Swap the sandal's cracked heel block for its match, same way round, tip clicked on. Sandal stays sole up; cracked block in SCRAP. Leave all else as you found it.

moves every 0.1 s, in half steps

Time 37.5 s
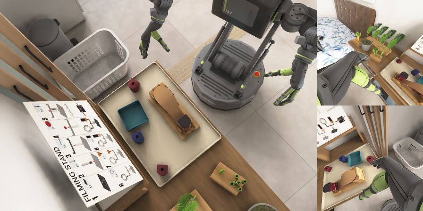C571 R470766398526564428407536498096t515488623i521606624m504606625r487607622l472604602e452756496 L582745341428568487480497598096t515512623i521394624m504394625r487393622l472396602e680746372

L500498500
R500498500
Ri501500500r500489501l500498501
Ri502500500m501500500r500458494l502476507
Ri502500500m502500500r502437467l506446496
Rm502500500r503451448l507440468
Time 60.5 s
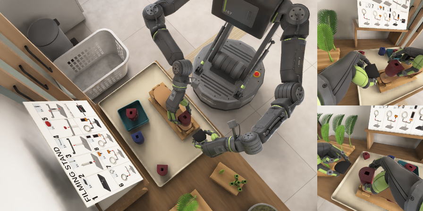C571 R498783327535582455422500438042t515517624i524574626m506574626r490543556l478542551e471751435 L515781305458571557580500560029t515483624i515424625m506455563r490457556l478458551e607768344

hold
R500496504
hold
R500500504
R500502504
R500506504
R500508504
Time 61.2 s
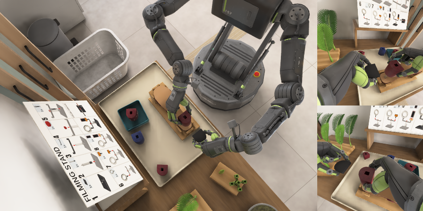C571 R498784327535582455422499438042t515517624i524574626m506574626r490543556l478542551e471751435 L515781305458571557580500560029t515483624i515424625m506455563r490457556l478458551e607768344

R500510504
R500510502
R500506502
hold
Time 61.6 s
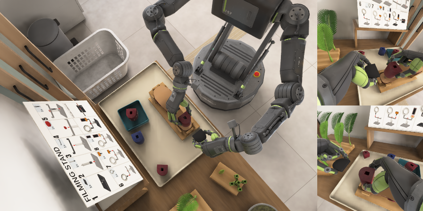C571 R498787327535582455422500438042t515517624i524574626m506574626r490543556l478542551e471752435 L515781305458571557580500560029t515483624i515424625m506455563r490457556l478458551e607768344

hold
R500504504t502531491m500484494 Lt501480496i502519496
R500512504t502532491i499484496m500483494 Lt502470492i503529492l501500501
R500524502 L495498510t503467491i504532491
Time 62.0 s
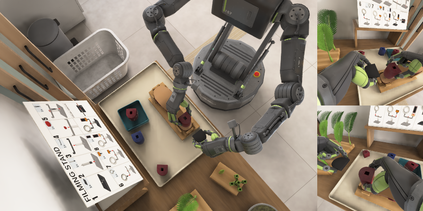C571 R498789327535582455422499438042t515517624i524574626m506574625r490543556l478542551e471753435 L515781305458571557580500560028t515482624i514424625m506455563r490457556l478458551e607768344

R500534502 L488500517i505532490
R500540504 L480502526
R500538504 L471502536i503532490
R500528504 L462506543
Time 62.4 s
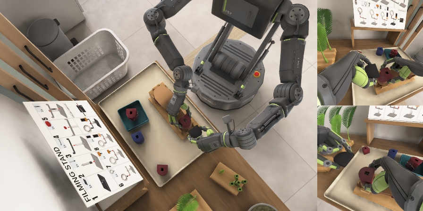C571 R498798327535582455422500438042t515517624i524574625m506574625r490543556l478542551e471758435 L510782311458571557580500560028t514482624i516424625m506455563r490457556l479458551e606770344

R500516502 L458508549498502498500e486504503
R500508502 L464514545
L475516534
L484518523
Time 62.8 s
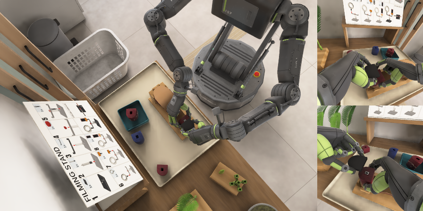C571 R498800327535582455422500438042t515517624i524574625m506574625r490543556l478542551e471759435 L504785318459572556581500559028t515483625i514425625m506455563r490457556l479458551e605772345

L491512513
L495506508
L500500504
hold
hold
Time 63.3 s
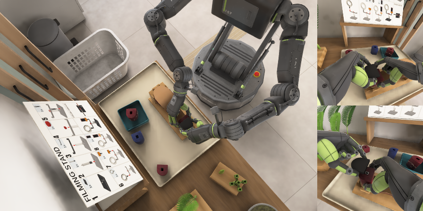C571 R498800327535582455422500438042t515517624i524574625m506574625r490543556l478542551e471759435 L503787320459572556581500559028t515483625i514425625m506455563r490457556l479458551e604773345

hold
L497496514500500502500
L492496523
L491498529
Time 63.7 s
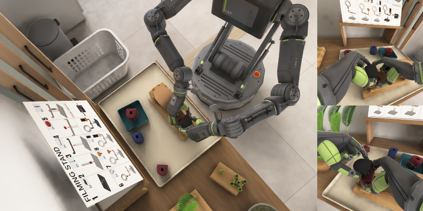C571 R498800327535582455422500438042t515517624i524574625m506574625r490543556l478542551e471759435 L501787323458571556581500559028t515483625i514425625m506455563r490457556l479458551e605774346

L492498527
L494500518
L499504506
L500506502
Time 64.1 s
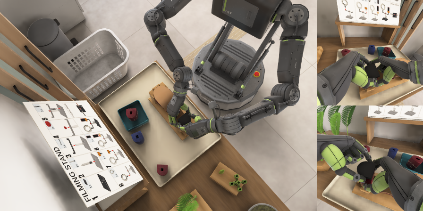C571 R498800327535582455422500438042t515517624i524574625m506574625r490543556l478542551e471759435 L501788325458571556581500559028t515483625i514425625m506455563r490457556l479458551e605775346

Ri498484496 L500506502
L500508502
L500508502t502467490l500500499
Rt502532491 L500504502
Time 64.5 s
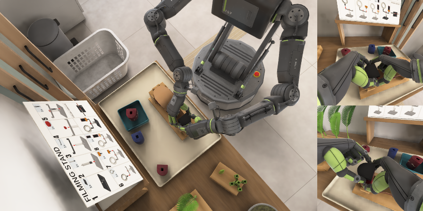C571 R498800327535582455422500438042t515517624i524574625m506574625r490543556l478542551e471759435 L501789325458571557581500559028t515483625i514425625m506455563r490457556l478458551e606776346

L500504502
L500504502
hold
hold
L500506502
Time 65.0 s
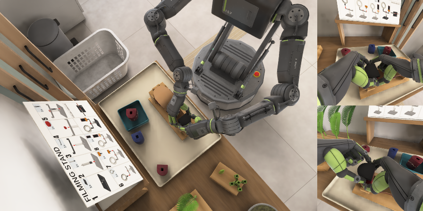C571 R498800327535582455422500438042t515517624i524574625m506574625r490543556l478542551e471759435 L501790326458571557581500559028t515483624i514425625m506455563r490457556l478458550e606777346

L500508500
L502510500
L502512500
L500512500t499467490
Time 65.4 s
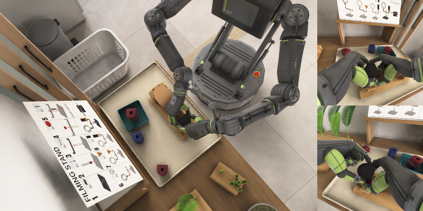C571 R498800327535582455422500438042t515517624i524574625m506574625r490543556l478542551e472759435 L501790325458571557581501559028t517483624i514425625m506455563r490457556l478458550e606777346

L500512502
L500512502
hold
hold
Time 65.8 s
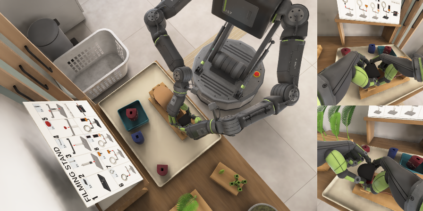C571 R498800327535582455422500438042t515517624i524574625m506574625r490543556l478542551e472759435 L501791325458571557581501559028t516483624i514425625m506455563r490457556l478458550e606777347

R500498502t501524495i498488498m500487496 L500506502t498475494i504524494
R500496504t500508499i499496499m500495499 L500502504t499491499i501508499
R500496504500500500500t500499500i500501500m500501500 L500498504t500501500i499499500
R498492504t500497500i501503500m500503500 L500496502t500503500i499497500
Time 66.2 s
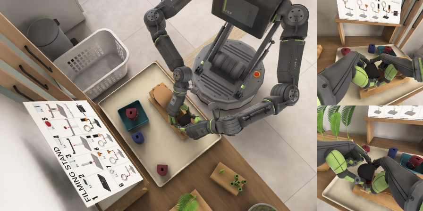C571 R498800327535582455422500438045t515515625i524576626m506575626r490543556l478542551e471759435 L501791325458571557581500559031t516485624i514423625m506455563r490457556l478458550e606777346

R495482508t500495500i500505500m500505500 L500492502t500504500i499495500
R491468513t500486499i500515499m500515499r500498504l501499504 L500486504t499513500i500486500m500501505r500502503l500501503
R486452521t500489499i500516499m500512499r500499504l500499503 L502476504t499511500i501484500m500502507r500503504
R484442525t500494500i500513499m500508500r500498507l501498506 L502470504498500500500t499506499i501486499m500502508r500501505l501502506
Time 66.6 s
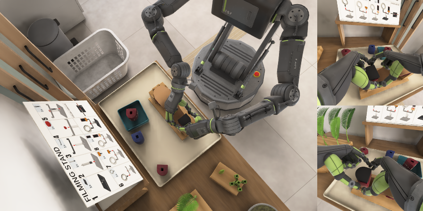C571 R496794329535582455422500438069t515504624i524590625m506588625r490542559l478541554e469756438 L501788325458571557581500559046t516495625i515412626m506456567r490459558l478459553e605776346

R482434527l500499503 L501466506490500501500t499500500i501492499m500500506r500501503l501501503
R479434530i500498500r500500503l500500503 L501468508478500504500i500502500
R468432543t500501500i500495501r500500502l500500502 L501476508469500505500t500499500i500506500m500499502r500500502l500500502
R459434555i500495501r500500502 L501488510465500505500i500506501r500500502
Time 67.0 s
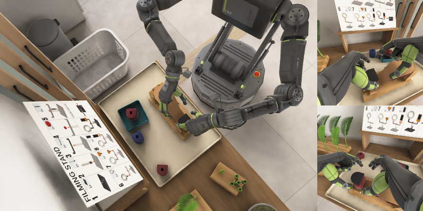C571 R490778338535582455421500438072t515504624i524591625m506590626r490541564l478540558e464749444 L501782326456579543581513558047t515495624i515410625m506456573r490459562l478461557e608774345

R459442555 L501494512465498505500m500500501r500500502
R466452547r500500501l501500501 L503496512465498507500r500500502l500500502e524498496
R477466534i500499500 L503496510467500507500r500500502e522500498
R486478523 L503498508471500506500r500500502
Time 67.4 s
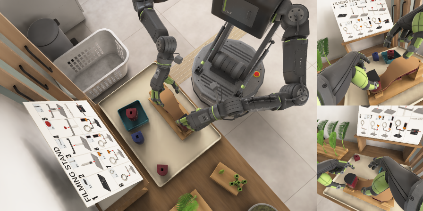C571 R483769346535582455421500438070t515504624i524590626m506590626r490541566l479539559e459744454 L501782327452585522579531553046t515495624i515412626m506456574r490460565l478461559e613774345

R493488511 L501500506480500504500l501500501
L501498506488500503500
L502496504494500501500
hold
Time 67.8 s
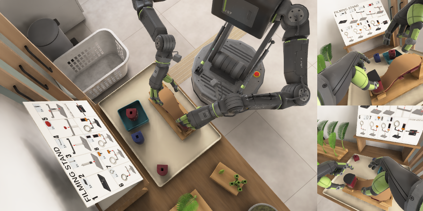C571 R483768347535582455421500438070t515504624i524589626m506590626r490541566l479539559e459744455 L501782327451586515578536550046t515495624i515412626m506456574r490460566l479461560e615775345

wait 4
L502498502
hold
hold
hold
Lt505497501i500497499m500500501
Lt530481500i502483496m500501515r500501505l500501501
Lt552456487i505468490m498471546r498491534l499500516
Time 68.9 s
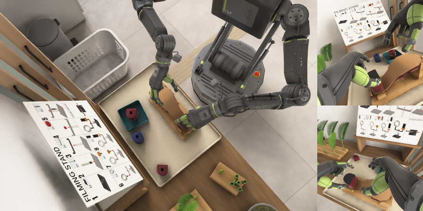C571 R483768347535582455421500438070t515504624i524589626m506590626r490541566l479539559e459744455 L501782327451586515578536550044t525490625i516406625m506457578r490460567l479461560e615775345

Lt549434468i508456478m497419543r494449553l492480539
Lt518426455i509467480m499399512r493405530l482437536
Lt488442460m501426485r495413500l480423510
Lt484471480i503493493m501469482r499452482
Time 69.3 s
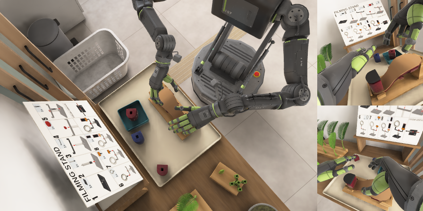C571 R483768347535582455421500438070t515504624i524589626m506590626r490541566l479539559e459744455 L501782327451586515578536550032t570408580i525362603m504359613r483375613l462404603e615775345

Lt486489494i501495494m500490491l498477487
Lt493496500m500494493r499491492l501492493
L502500502496500500500l501494494
L502506504494500499500t498499500r500496495
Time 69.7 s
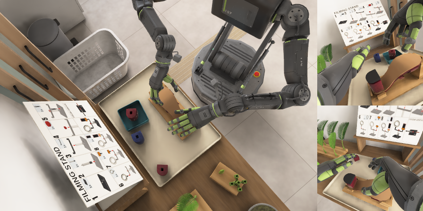C571 R483768347535582455421500438070t515504624i524589626m506590626r490541566l479539559e459744455 L501783328451586513579537549029t556396575i526357597m504347602r482356599l460378586e615775345

L502514504488500501500r500498498
L501524506482500502500r500499499
L503534508474500504500
L503540510467498505500r500500499
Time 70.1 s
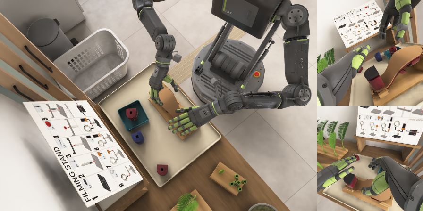C571 R483768347535582455421500438070t515504624i524589626m506590626r490541566l479539559e459744455 L502789328449586499578546543029t556396575i526357597m504347602r482354597l460377585e618779346

L503544512467498505500r500501500
L503542512469500505500
L503534510474500504500r500501500
L501526508480500502500r500501500
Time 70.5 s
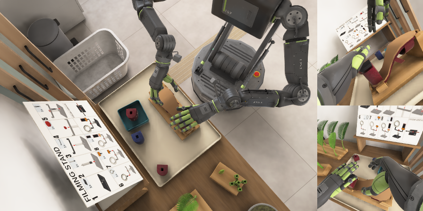C571 R483768347535582455421500438070t515504624i524589626m506590626r490541566l479539559e459744455 L502797329446582481576557532029t556396575i526357597m504347602r483359602l460377585e621787350

L501522506486500501500r500497496
L502524504
L500524502
L500522502
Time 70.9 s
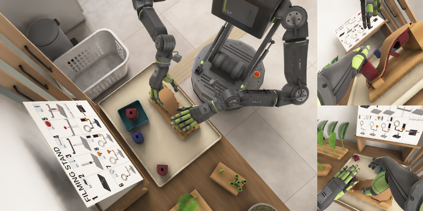C571 R483768347535582455421500438070t515504624i524589626m506590626r490541566l479539559e459744455 L502803330446581478575559530029t556396575i526357597m504347602r483359602l460377585e622791352

L502518502
L502514500
L502512500
L500510502
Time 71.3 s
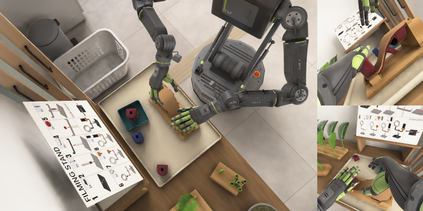C571 R483768347535582455421500438070t515504624i524589626m506590626r490541566l479539559e459744455 L502806329446581478575558530029t556396575i526357597m504347602r483358602l460377585e622793353

L500510502
L500512502r499497495
L502516502500500500500r499497495
L502522502r500497495
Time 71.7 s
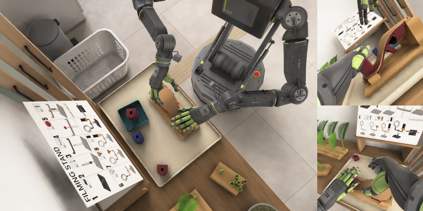C571 R483768347535582455421500438070t515504624i524589626m506590626r490541566l479539559e459744455 L502807330445580477575560529030t556396575i526356596m504347602r482355598l460377585e622794354

L500526500r500498496
L500532500i501501502r500499497
L500536500r500503501
L500538500r500503502
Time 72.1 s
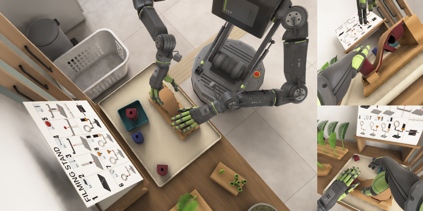C571 R483768347535582455422500438070t515504624i524589626m506590626r490541566l479539559e459744455 L502809330444579477574561528030t556396575i527355595m504347602r482352594l460377585e622796355

L502540498i500502503r500502500
L502540496m500499500r500503501
L502542496i499503503m500499500r500503501
L502544496i499504505m500501502r499502501
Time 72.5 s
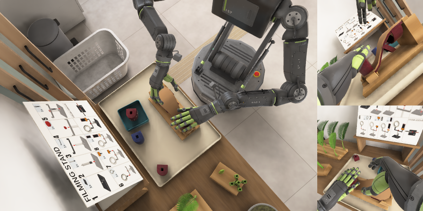C571 R483768348535582455421500438070t515504624i524589626m506590626r490541566l479539559e459744455 L502809330443579476573562528033t556396575i528353592m504344599r482356595l460377585e622796355

Li499505506m500503504r499500501
Lr500500502
Li498505506
Li498506506
Li498506506r501502503
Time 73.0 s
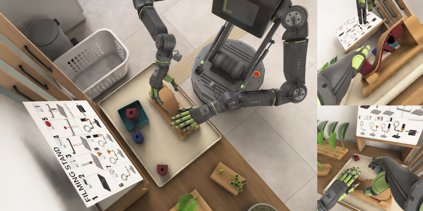C571 R483768348535582455421500438070t515504624i524589626m506590626r490541566l479539559e459744455 L502809330443579476573562528031t556396575i528355595m504345600r482355595l460377585e622796355

Li498506506
L504544496i497506506m501502503r501502504
L504536496i497505504
L504520496i497506504m501503503
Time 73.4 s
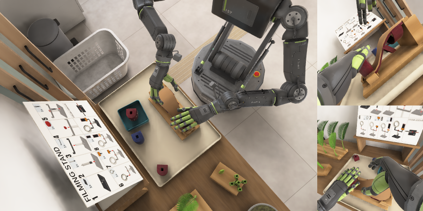C571 R483768348535582455421500438070t515504624i524589626m506590626r490541566l479539559e459744455 L502808330443579476574561528030t556396575i527357597m504345600r482355596l460377585e622796355

L504500496i498503502m501505505r500503504
L508470499i498502500e504472482
L512438505i499499497m500501501r500502503
L523414512i501498498m500498498r500499499
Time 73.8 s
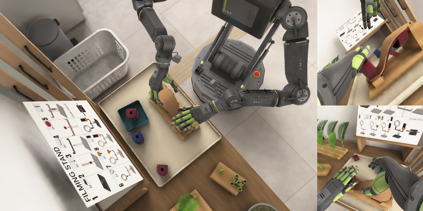C571 R482769347536582455421500438070t515504624i524589626m506590626r490541566l479539559e459744455 L503803330446581477575559530027t556396575i525360599m505349605r483357600l460377585e623791352

L536410519i502497498m499497497r500498498
L544414520r500498498
L546420520
L542432520
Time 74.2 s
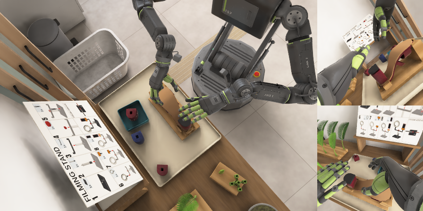C571 R483768347535582455421500438070t515504624i524589626m506590626r490541566l479539559e459744455 L513783334446581477575559530030t556396575i527357597m504347602r482355598l460377585e629783349

L535444517r500500499
L525458512r500499499
L517470508r500500499
L511482507
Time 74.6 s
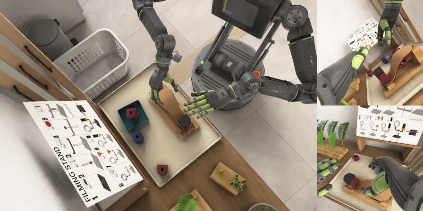C571 R483768347535582455421500438070t515504624i524589626m506590626r490541566l479539559e459744455 L518775336446581478575559530030t556396575i527357597m504347602r482354597l460377585e633778347

hold
hold
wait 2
L494506499
L488516497
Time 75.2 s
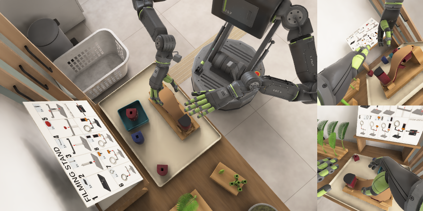C571 R483768347535582455421500438070t515504624i524589626m506590626r490541566l479539559e459744455 L518775336446581478575559530030t556396575i527357597m504347602r482355597l460377585e634778347

L480530494e488514503
L471540489e480520504
L461554485e471526506
L455564484500500502500
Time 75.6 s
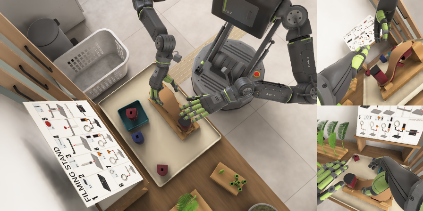C571 R483768347535582455421500438070t515504624i524589626m506590626r490541566l479539559e459744455 L512784333446581478576558530030t556396575i527357597m504347602r482355597l460377585e629782348

L457562484
L461556487
L471544489
L479534492500500500500
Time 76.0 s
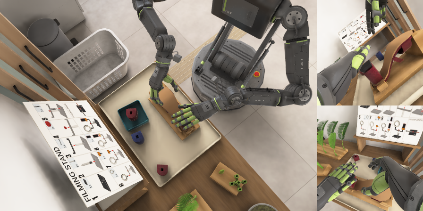C571 R483768347535582455421500438070t515504624i524589626m506590626r490541566l479539559e459744455 L503797330445581478575559530030t556396575i527357597m504347602r482355597l460377585e623789351

L490528497
L498526500
L500522502
L500518502
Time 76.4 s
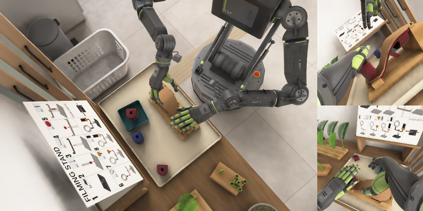C571 R483768347535582455421500438070t515504624i524589626m506590626r490541566l479539559e459744455 L502802330445581478575559530030t556396575i527357597m504347602r482355597l460377585e621791352

L502516502
L502516502
L502512502
L500510502
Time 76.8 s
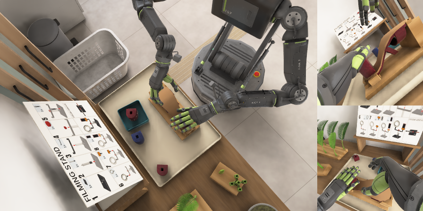C571 R483768347535582455421500438070t515504624i524589626m506590626r490541566l479539559e459744455 L502807330445581478575559530030t556396575i527357597m504347602r482355597l460377585e622793353

L500512500
L500514500
L502516502i500500501
L502524502
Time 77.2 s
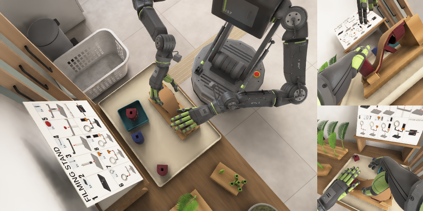C571 R483768347535582455421500438070t515504624i524589626m506590626r490541566l479539559e459744455 L502808330444580478574560529030t556396575i527356596m504346601r482355596l460377585e622795354

L502530500i500501501r500500501
R500500500 L502536500r500500501
L502542500
L502546500m501502502r500504505
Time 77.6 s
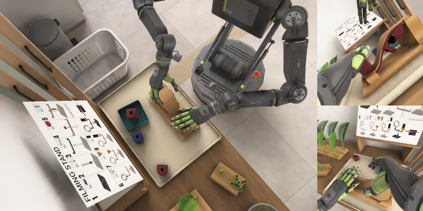C571 R483768347535582455422500438070t515504624i524589626m506590626r490541566l479539559e459744455 L501809330443579477573562528031t556396575i527356596m504344599r482351592l460377585e622796355

L502550502i500502502m501503503r500505507
L502554502m501504504
L502556502i500502503m501503504
L502558502i500501502m501503504r501507510
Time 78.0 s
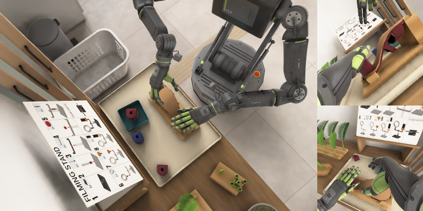C571 R483768348535582455422500438070t515504624i524589626m506590626r490541566l479539559e459744455 L501809329442578476573562528031t556396575i526355595m504346601r481349590l460377585e622796355

L502560502i500502503r501509511
Li500504505r501509512
Lr501509510
Li501505506r502510511
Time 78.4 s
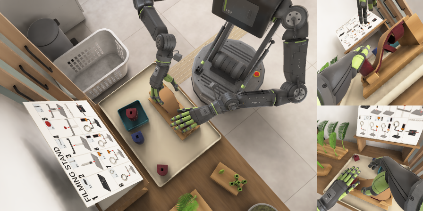C571 R483768348535582455422500438070t515504624i524589626m506590626r490541566l479539559e459744455 L501809329442578476573563528031t556396575i526355595m504346601r482352594l460377585e622796355

Li501505506m502504504
L502558502509498489500m502504505r502509510
L504558502511498485500r501509510
L504558502512498483500i500504505
